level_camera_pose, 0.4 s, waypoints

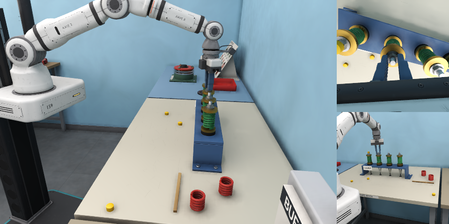R 172 291 992, 0 100 0, 25 0 -97, 18. Base. Camera 507, 0 38 92, 100 -1 0
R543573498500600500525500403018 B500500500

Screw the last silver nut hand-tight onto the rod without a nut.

R543573498500600500524500403033
